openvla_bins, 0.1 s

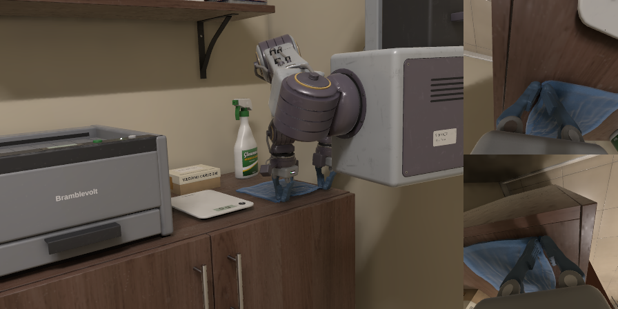R 271 88 1362, -5 97 22, 62 21 -75, 1. L 138 113 1258, 3 96 28, -62 -20 76, 1. Base. Camera 1152, -5 -98 -17

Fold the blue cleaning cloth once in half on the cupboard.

129 118 123 127 128 127 0 129 118 123 127 128 127 0 128 128 128
